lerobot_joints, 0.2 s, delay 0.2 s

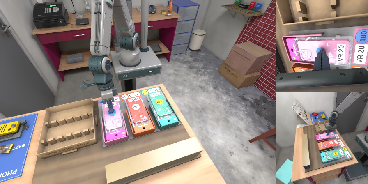R joints 35 22 9 119 9 26 53, 501 -194 79, 27 1 -96, -96 -3 -27, 0. Torso joints 517. Base. Camera 899 -163 595, -67 18 -73, 26 96 -1
{"j1.pos": 35.1, "j2.pos": 21.6, "j3.pos": 9.2, "j4.pos": 118.6, "j5.pos": 9.5, "j6.pos": 26.5, "j7.pos": 53.4, "grip.pos": 0, "t1.pos": 517.2, "forward.pos": 0.0, "left.pos": 0.0, "turn_left.pos": 0.0}

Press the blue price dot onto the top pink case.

{"j1.pos": 24.7, "j2.pos": 27.1, "j3.pos": 1.3, "j4.pos": 109.2, "j5.pos": -0.6, "j6.pos": 42.6, "j7.pos": 65.1, "grip.pos": 0, "t1.pos": 517.2, "forward.pos": 0.0, "left.pos": 0.0, "turn_left.pos": 0.0}
